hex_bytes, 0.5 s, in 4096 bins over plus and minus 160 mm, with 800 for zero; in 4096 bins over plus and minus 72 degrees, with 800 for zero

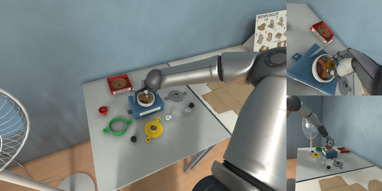R 13 481 443, 0 100 0, -21 0 98, 19, tips 11 23 104, 19 55 106, 5 55 105, -8 36 47. Base. Head -22 48. Camera 581, 0 74 67, 100 0 0

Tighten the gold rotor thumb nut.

7F78068047F8805E35F1780D8077F780080080080080080080080C7FB800800800800800
